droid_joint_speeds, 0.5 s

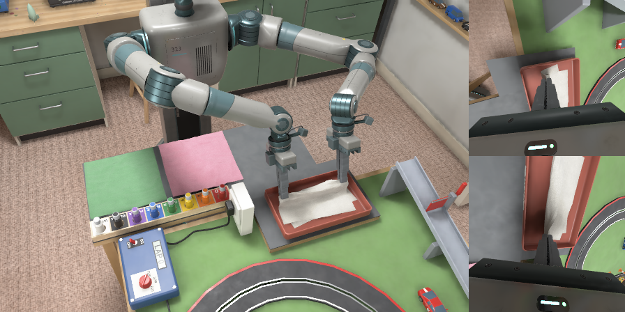R joints 110 -6 -116 78 -87 64 -5, 690 136 61, 38 0 -93, 93 -1 38, 2. L joints 84 55 -80 103 72 -81 -42, 692 350 59, 37 0 -93, 93 0 37, 2. Torso joints 557. Camera 1376 -290 1130, -62 23 -75, 33 94 1

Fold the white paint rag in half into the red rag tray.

[-0.02, 0.00, -0.04, 0.13, -0.08, -0.04, 0.16, 1.00, -0.07, 0.06, -0.02, 0.13, -0.06, 0.04, 0.08, 0.99, 0.000]
